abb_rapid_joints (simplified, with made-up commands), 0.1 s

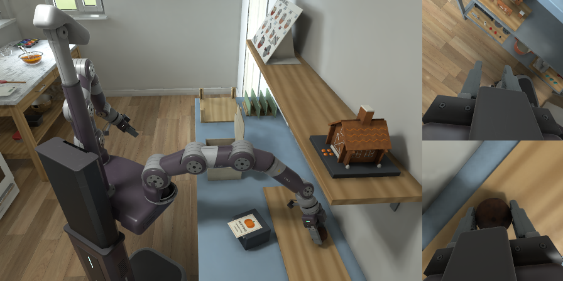R joints 63 63 7 58 -29 29 53, 302 -776 45, -2 -49 -87, -100 5 -1, 60. L joints 32 -5 37 129 -86 -29 33, 365 252 137, 52 -24 -82, -43 -90 -1, 38. Torso joints 727. Base. Camera -525 -769 997, 70 42 -58, 52 -86 0
T_ROB_R: MoveAbsJ [62.9,63.2,7.4,57.6,-29.3,29.1,53.0], v10, fine, tool0;
T_ROB_R: g_MoveTo 60.4;
T_ROB_L: MoveAbsJ [32.3,-4.6,36.6,128.9,-86.5,-29.2,33.3], v10, fine, tool0;
T_ROB_L: g_MoveTo 38.1;
Set_torso [726.7];
Set_base [0.0,0.0,0.0];

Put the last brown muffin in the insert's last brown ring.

T_ROB_R: MoveAbsJ [62.9,62.7,7.3,57.9,-28.9,29.4,52.6], v20, fine, tool0;
T_ROB_R: g_MoveTo 59.4;
Set_base [0.1,0.0,0.0];
